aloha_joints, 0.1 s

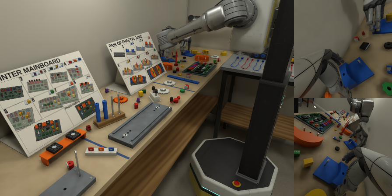R joints 43 58 -38 69 106 -80 -79, 643 -434 39, 0 1 -100, 7 100 0, 92, tips 10 -3 134, 25 105 136, 7 105 135, -11 43 71. L joints 65 12 -75 77 36 -58 53, 685 -154 38, -1 0 -100, -84 54 1, 92, tips 10 3 134, 25 -105 136, 6 -105 135, -11 -44 71. Torso joints 734. Base. Camera -224 1293 533, 54 -71 -45, -80 -60 0
[1.132, 0.211, -1.307, 1.337, 0.636, -1.007, 0.934, 0.89, 0.010, 0.003, 0.134, 0.025, -0.105, 0.136, 0.006, -0.105, 0.135, -0.011, -0.044, 0.071, 0.753, 1.020, -0.658, 1.203, 1.855, -1.392, -1.374, 0.89, 0.010, -0.003, 0.134, 0.025, 0.105, 0.136, 0.007, 0.105, 0.135, -0.011, 0.043, 0.071, 0.734, 0.000, 0.000, 0.000]

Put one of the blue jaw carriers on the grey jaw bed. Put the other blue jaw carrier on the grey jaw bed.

[1.124, 0.204, -1.319, 1.317, 0.626, -0.986, 0.938, 0.82, 0.011, -0.001, 0.134, 0.025, -0.101, 0.136, 0.006, -0.100, 0.135, -0.011, -0.044, 0.071, 0.747, 1.006, -0.661, 1.187, 1.845, -1.382, -1.389, 0.83, 0.011, 0.001, 0.134, 0.025, 0.101, 0.136, 0.007, 0.100, 0.135, -0.011, 0.043, 0.071, 0.734, 0.000, 0.000, 0.000]
